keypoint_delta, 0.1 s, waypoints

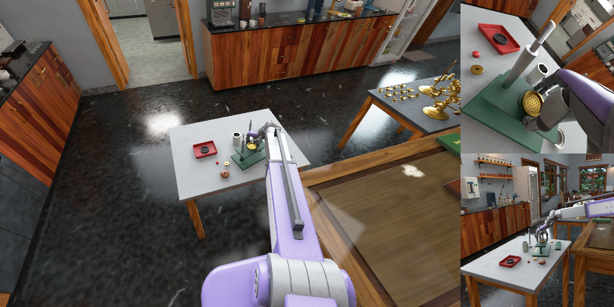R 129 815 774, 0 100 -1, -57 1 82, 60, tips 15 9 122, 24 84 123, 7 84 123, -8 28 66, -17 31 57. Base. Head -12 49. Camera 920, 0 75 66, 100 0 0

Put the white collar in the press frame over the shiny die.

R500500500505500493496500507t500497500i500505500m500505500r500501504l500500507 B501500500 E502497
